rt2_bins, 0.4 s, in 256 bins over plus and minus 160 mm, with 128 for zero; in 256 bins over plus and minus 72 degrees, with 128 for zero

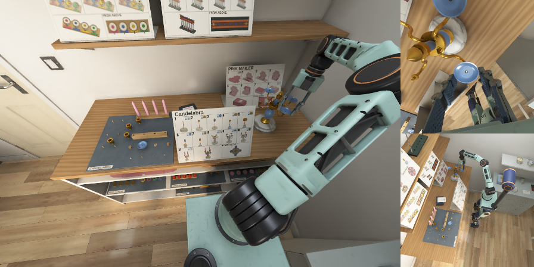R 460 -383 239, -10 14 -98, -66 -75 -4, 54. Base. Head -7 53. Camera -6 127 715, 60 -7 -80, -11 -99 0

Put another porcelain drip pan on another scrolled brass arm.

0 128 128 123 128 128 128 126 128 128 128 128 128
